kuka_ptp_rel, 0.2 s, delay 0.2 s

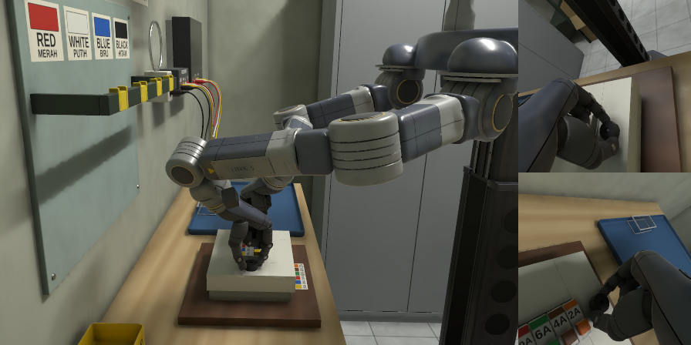R joints -12 72 -85 70 45 -115 132, 466 47 95, 0 0 -100, 56 -83 0, 10, tips 14 30 124, 15 64 125, 6 45 63, -10 43 55, -22 42 50. L joints 35 83 -99 59 118 -101 -127, 470 218 95, 0 0 -100, 88 48 0, 10, tips 15 -30 123, 16 -64 125, 7 -45 63, -10 -43 56, -22 -42 51. Torso joints 595. Base. Camera 468 980 483, -1 -96 -26, -100 1 2

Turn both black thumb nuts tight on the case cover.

R: PTP_REL {A1 1.64, A2 2.71, A3 -4.69, A4 2.85, A5 3.23, A6 3.85, A7 -2.28}
R: GRIP(11.5)
R: SET_thumb({thumb_x -2.0, thumb_y -6.7, thumb_z 1.0})
R: SET_index({index_x -0.6, index_y 6.5, index_z 1.1})
L: PTP_REL {A1 2.17, A2 -0.41, A3 0.62, A4 1.44, A5 1.01, A6 2.48, A7 4.78}
L: GRIP(11.4)
L: SET_thumb({thumb_x 0.4, thumb_y 4.9, thumb_z 0.7})
L: SET_index({index_x -0.5, index_y -6.3, index_z 1.1})
